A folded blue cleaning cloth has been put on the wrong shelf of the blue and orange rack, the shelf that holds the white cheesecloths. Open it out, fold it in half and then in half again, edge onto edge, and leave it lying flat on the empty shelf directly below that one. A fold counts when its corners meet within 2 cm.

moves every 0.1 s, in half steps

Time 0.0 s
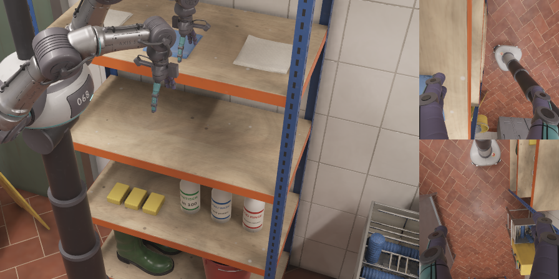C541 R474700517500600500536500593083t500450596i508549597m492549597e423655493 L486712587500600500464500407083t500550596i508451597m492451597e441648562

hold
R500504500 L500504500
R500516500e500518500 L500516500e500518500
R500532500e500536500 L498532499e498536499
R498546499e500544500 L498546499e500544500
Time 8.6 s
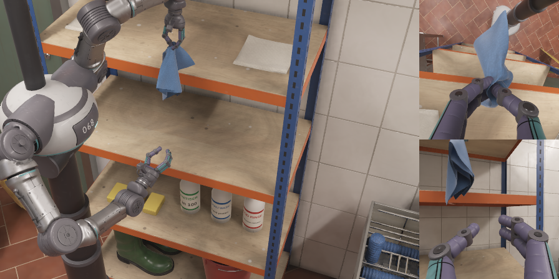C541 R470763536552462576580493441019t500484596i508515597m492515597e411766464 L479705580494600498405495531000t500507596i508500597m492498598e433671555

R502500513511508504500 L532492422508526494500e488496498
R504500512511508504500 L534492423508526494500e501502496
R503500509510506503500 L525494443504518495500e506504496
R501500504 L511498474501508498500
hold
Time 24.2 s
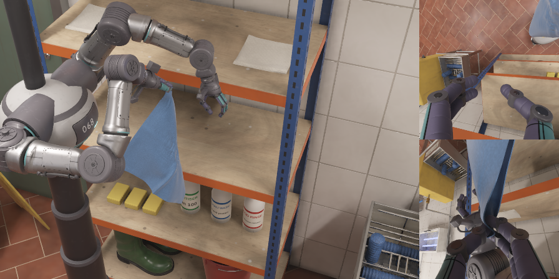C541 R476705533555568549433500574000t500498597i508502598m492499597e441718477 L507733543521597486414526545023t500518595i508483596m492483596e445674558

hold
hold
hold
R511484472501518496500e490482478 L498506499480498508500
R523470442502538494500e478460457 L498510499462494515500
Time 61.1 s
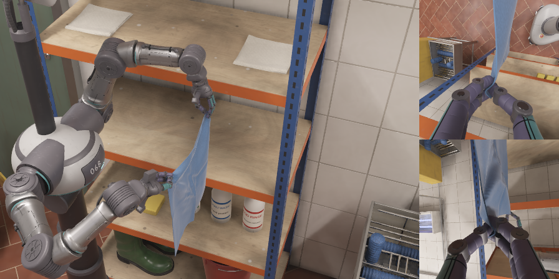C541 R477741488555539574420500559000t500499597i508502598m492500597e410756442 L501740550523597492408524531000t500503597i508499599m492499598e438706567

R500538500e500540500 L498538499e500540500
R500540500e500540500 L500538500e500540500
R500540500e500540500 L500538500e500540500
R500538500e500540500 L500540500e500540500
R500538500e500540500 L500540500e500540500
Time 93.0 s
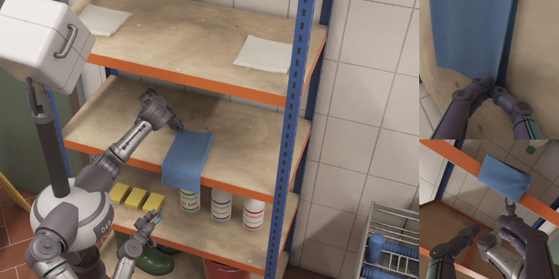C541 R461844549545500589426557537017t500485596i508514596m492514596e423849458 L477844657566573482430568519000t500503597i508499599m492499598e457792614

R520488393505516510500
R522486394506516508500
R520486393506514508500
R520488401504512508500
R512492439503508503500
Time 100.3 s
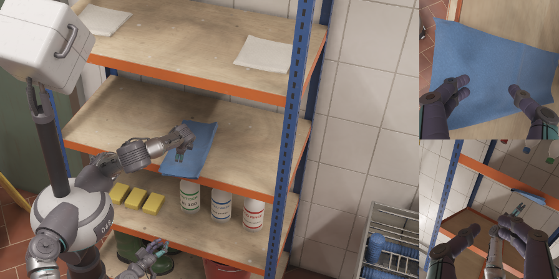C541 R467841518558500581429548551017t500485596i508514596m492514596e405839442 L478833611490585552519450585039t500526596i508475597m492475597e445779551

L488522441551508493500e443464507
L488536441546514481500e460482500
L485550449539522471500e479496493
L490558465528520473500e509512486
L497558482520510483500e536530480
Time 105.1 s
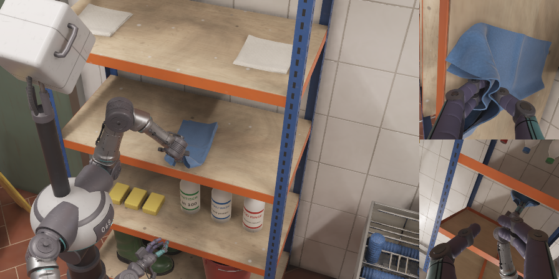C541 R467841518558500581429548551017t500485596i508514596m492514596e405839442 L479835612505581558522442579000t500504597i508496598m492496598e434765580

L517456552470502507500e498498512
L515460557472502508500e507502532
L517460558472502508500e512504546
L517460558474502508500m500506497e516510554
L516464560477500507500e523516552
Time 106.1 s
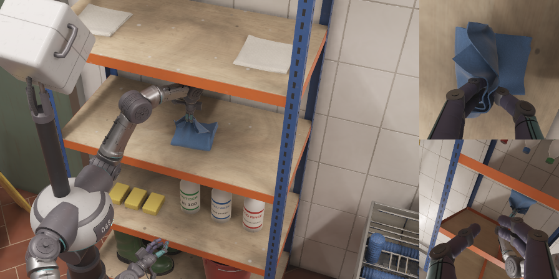C541 R467841518558500581429548551017t500485596i508514596m492514596e405839442 L488819643496598521526481595000t500504597i508496598m492496598e445773600

L517492552493500502500
L509496530
hold
hold
hold
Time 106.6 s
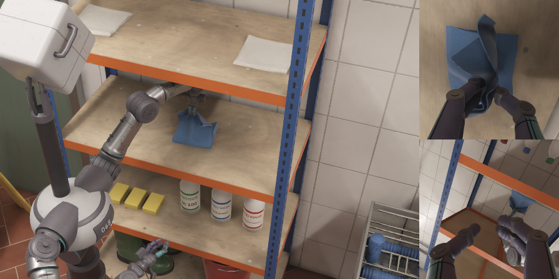C541 R467841518558500581429548551017t500485596i508514596m492514596e405839442 L490818650495598518526484595000t500504597i508496598m492496598e449778607

hold
hold
hold
hold
hold
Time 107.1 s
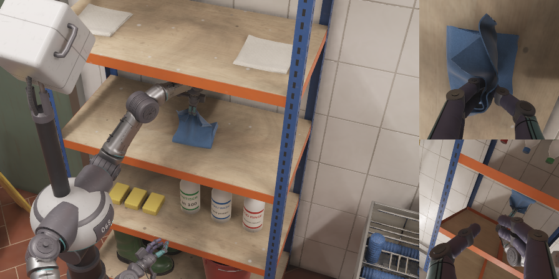C541 R467841518558500581429548551017t500485596i508514596m492514596e405839442 L490818650495598518526484595000t500504597i508496598m492496598e449778607

hold
hold
hold
hold
hold
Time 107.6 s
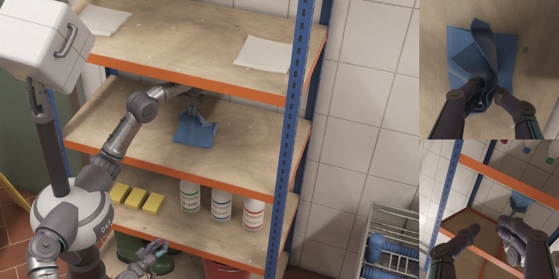C541 R467841518558500581429548551017t500485596i508514596m492514596e405839442 L490818650495598518526484595000t500504597i508496598m492496598e449778607

hold
hold
L502512513496502501500
L506526527493502502500
L508532532493500502500
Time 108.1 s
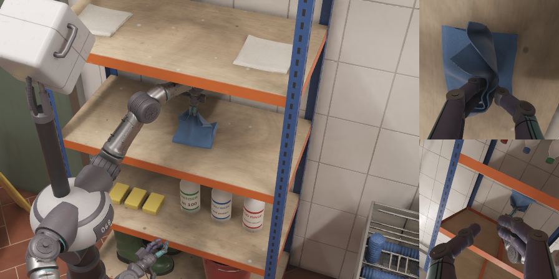C541 R467841518558500581429548551017t500485596i508514596m492514596e405839442 L490821653494599515527487595000t500504597i508496598m492496598e451781610

L508532532
L507534530
L506536525
L507538523
L506538521
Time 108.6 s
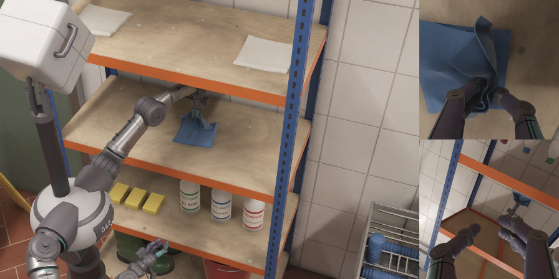C541 R467841518558500581429548551017t500485596i508514596m492514596e405839442 L493830660494599514527488596000t500504597i508496598m492496598e454791616

L506538521503500499500
L505536518
L503522511
hold
hold
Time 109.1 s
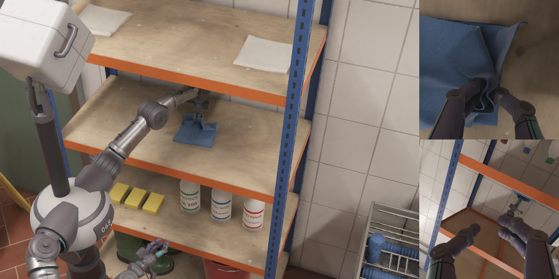C541 R467841518558500581429548551017t500485596i508514596m492514596e405839442 L494837664494599515527487595000t500504597i508496598m492496598e456796619

L500500500
hold
hold
hold
L501512504
L501524509
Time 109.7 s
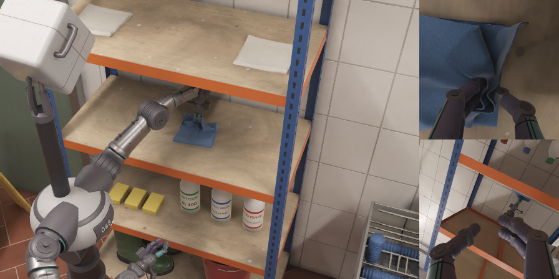C541 R467841518558500581429548551017t500485596i508514596m492514596e405839442 L494838664494599515527487595000t500504597i508496598m492496598e456797619

L503526511
L501522509m500505498
L502512507t500499499i500500499m500500499
Lt500509499i500491499m500491499
L501500503t500515499i500485499m500485499
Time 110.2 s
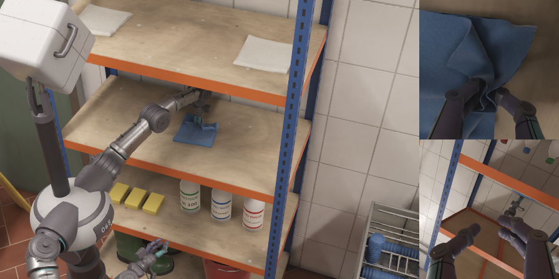C541 R467841518558500581429548551017t500485596i508514596m492514596e405839442 L494843666494599515527487595000t500506596i508495597m492495597e457801621

L501498504t500515500i500485500m500486500
Lt500509500i500490500
hold
L501498503
L501498504
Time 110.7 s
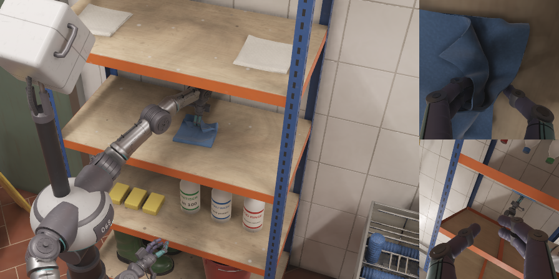C541 R467841518558500581429548551017t500485596i508514596m492514596e405839442 L495843667494599515527487595027t500520596i508481597m492481597e458804622

L501500504
L499500504
hold
hold
hold
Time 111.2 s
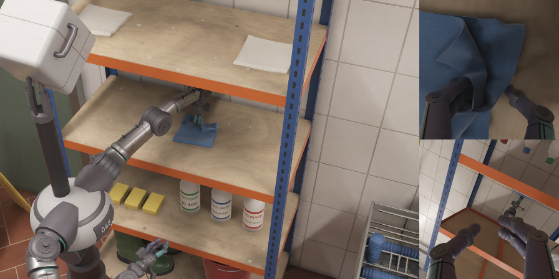C541 R467841518558500581429548551017t500485596i508514596m492514596e405839442 L495843668494599515527487595028t500520596i508480597m492481597e458806622

L501500498t500497500i500504500m500504500
L501500498497500501500t500495500i500506500m500506500
L501500498t500495500
L499502497t500495500i500506500m500506500
Lt500495500i500506500m500506500
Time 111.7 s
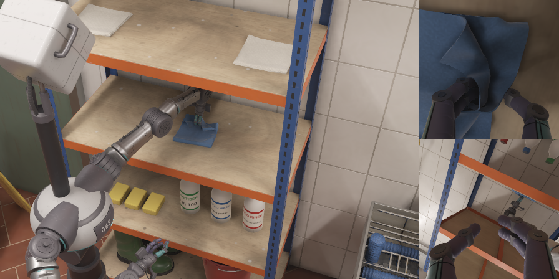C541 R467841518558500581429548551017t500485596i508514596m492514596e405839442 L495843667494599514527488596015t500514596i508487597m492487597e458807622

L497500497t500495500i500506500m500506500
L499500497t500495500i500506500m500506500
L499500497t500495500i500506500m500506500
L499500497t500495500i500506499m500506499
Lt500495500i500506499m500507499
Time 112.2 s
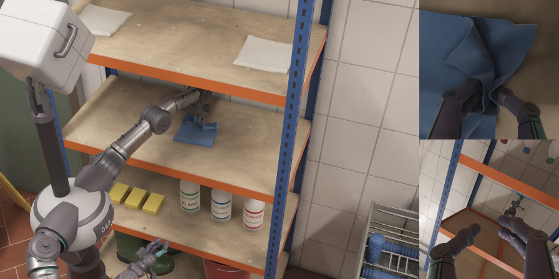C541 R467841518558500581429548551017t500485596i508514596m492514596e405839442 L494843667494599514527488596000t500507596i508495597m492495597e458804622

Lt500495500i500506500m500506500
Lt500495500i500505500m500506500
L501500498t500493499i500506499m500506499
Lt500496498i500504498m500504498
L500500500t500491495i500508496m500508496
Lt500489494i500510495m500510495
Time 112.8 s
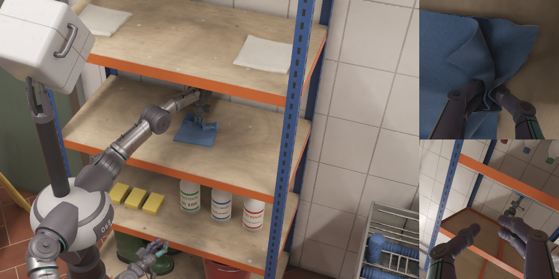C541 R467841518558500581429548551017t500485596i508514596m492514596e405839442 L495843666494599514527488596000t500506597i508497598m492497598e458803621

hold
Li500509496
hold
L499492497
L497472491
L494454481
L493448477
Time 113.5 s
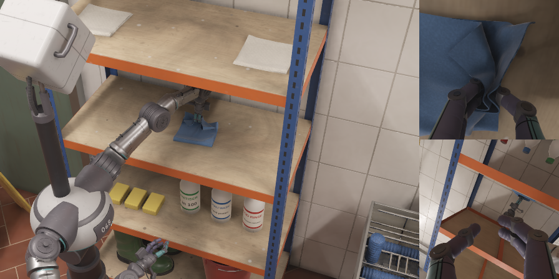C541 R467841518558500581429548551017t500485596i508514596m492514596e405839442 L494838664494599514527488596000t500506597i508498598m492498598e457798620

L492448474
L491450470
L490454465
L490458461
L488462458497500501500
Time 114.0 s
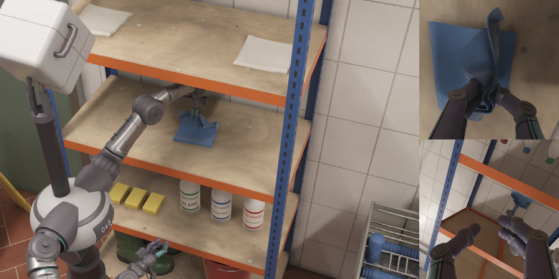C541 R467841518558500581429548551017t500485596i508514596m492514596e405839442 L492825656494599514527488596000t500506597i508497598m492498598e452786613

L487464456
L488470460497500501500
L492482479
hold
L500500500
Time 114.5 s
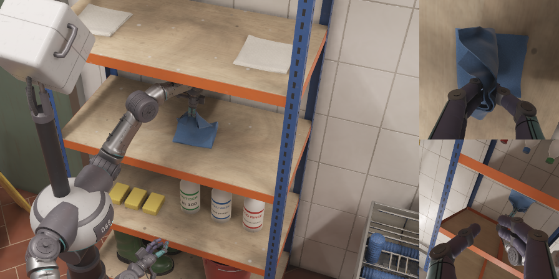C541 R467841518558500581429548551017t500485596i508514596m492514596e405839442 L489819648493599512527490596000t500506597i508497598m492498598e449779609

hold
hold
hold
hold
hold
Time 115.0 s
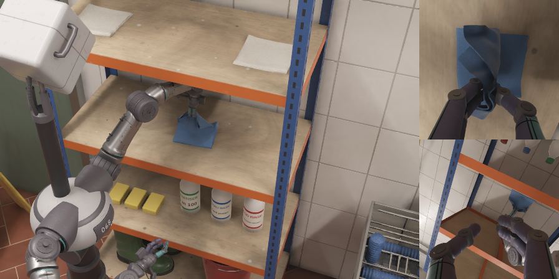C541 R467841518558500581429548551017t500485596i508514596m492514596e405839442 L489819648493599512527490596000t500506597i508497598m492498598e449779608

hold
L504512514496500501500
L509526530489500503500
L511534537489500503500
L508536534491500503500
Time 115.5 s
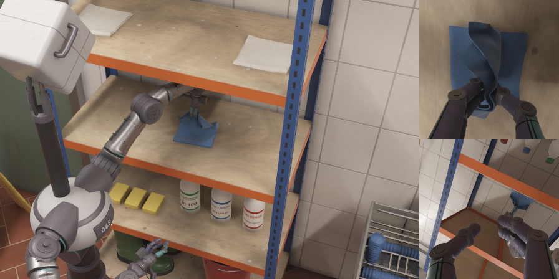C541 R467841518558500581429548551017t500485596i508514596m492514596e405839442 L491824653492599507527496596000t500506597i508497598m492498598e452786614

L506538527
L506540525498500499500
L507540523501500498500
L506540521504500499500
L505538516507500498500
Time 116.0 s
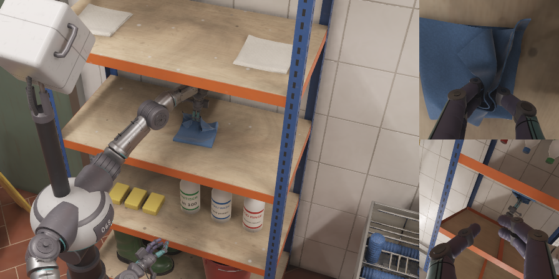C541 R467841518558500581429548551017t500485596i508514596m492514596e405839442 L493835660491599505527497596000t500506597i508497598m492498598e456797620

L504536514505500497500
L504532514505500497500
L503528511506500500500
L502516507504500499500
hold
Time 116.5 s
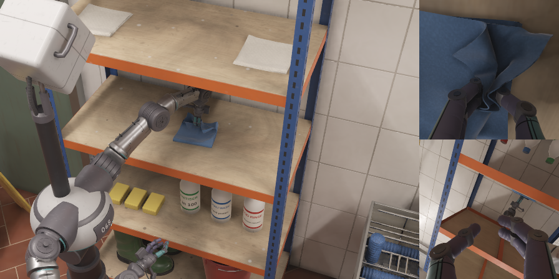C541 R467841518558500581429548551017t500485596i508514596m492514596e405839442 L494843663492599510527492596000t500506597i508498598m492498598e457799620

hold
hold
L497476495
L495454490
L493442483
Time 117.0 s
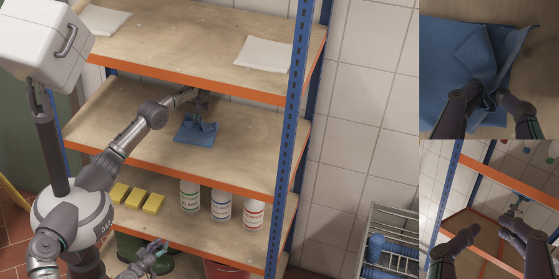C541 R467841518558500581429548551017t500485596i508514596m492514596e405839442 L493836662493599510527492596000t500506597i508498598m492498598e456797620

L490440478
L490440473
L489444469
L485450462e484452465
L483456455
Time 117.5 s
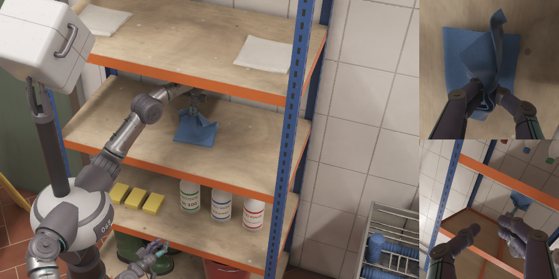C541 R467841518558500581429548551017t500485596i508514596m492514596e405839442 L490822653493599511527492596000t500506597i508498598m492498598e452785613

L483462450
L483472450
L483484450
L484494453
L489506469
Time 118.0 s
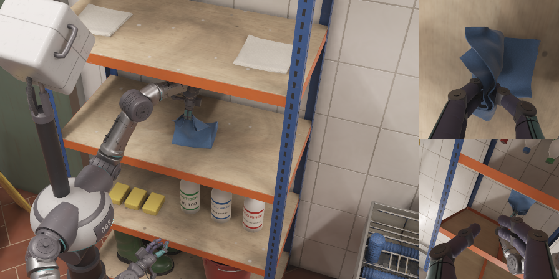C541 R467841518558500581429548551017t500485596i508514596m492514596e405839442 L485817640493599511527492596000t500506597i508498598m492498598e445774603

L493516489e499492485
L502516513e514506496
L509510530
L511510537
L509512537
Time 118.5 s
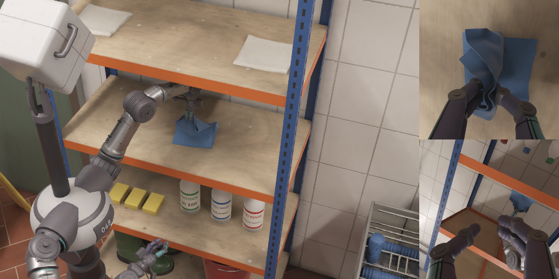C541 R467841518558500581429548551017t500485596i508514596m492514596e405839442 L487820646493599510527492596000t500506597i508498598m492498598e447776604

L505506523
hold
hold
hold
hold
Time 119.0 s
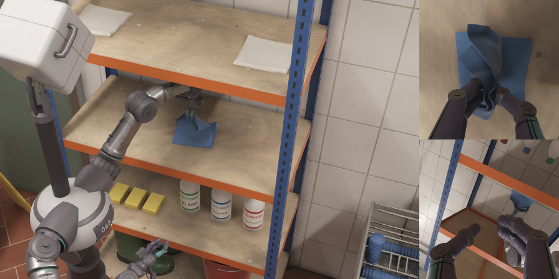C541 R467841518558500581429548551017t500485596i508514596m492514596e405839442 L487821648493599510527492596000t500506597i508498598m492498598e449778607

L500500500
hold
hold
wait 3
L493494477502500501500
L488490452504500499500
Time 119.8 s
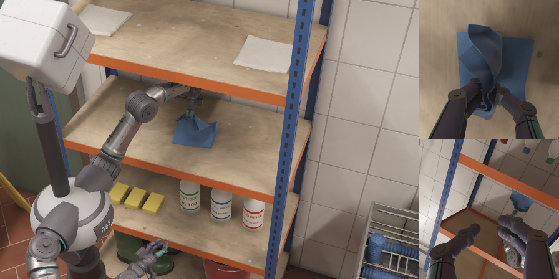C541 R467841518558500581429548551017t500485596i508514596m492514596e405839442 L487821646492599511527492596000t500506597i508498598m492498598e448776605

L488496441508500496500
L488506441512500496500
L487514443514500496500
L486518445516500497500e490482427
L488524448516500495500e497490419
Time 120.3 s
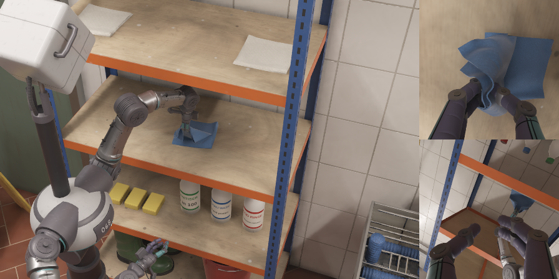C541 R467841518558500581429548551017t500485596i508514596m492514596e405839442 L483823631496597522527480594000t500506597i508498598m492498598e442768588

L489526450516500495500e496496427
L491516470e495498458
L495506490
hold
hold
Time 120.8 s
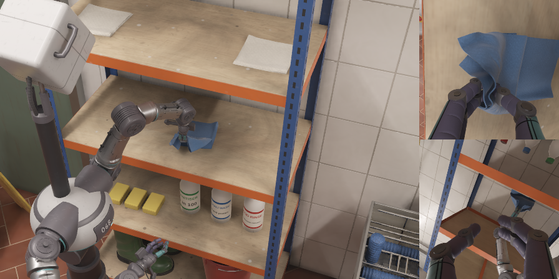C541 R467841518558500581429548551017t500485596i508514596m492514596e405839442 L482827624498596529526473592000t500506597i508498598m492498598e441768578

hold
hold
hold
hold
hold
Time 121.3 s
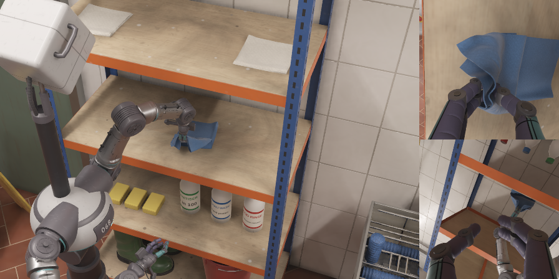C541 R467841518558500581429548551017t500485596i508514596m492514596e405839442 L482826624498596529526473593000t500506597i508498598m492498598e442768578

hold
hold
hold
L496500480509500499500
L492502461516500495500
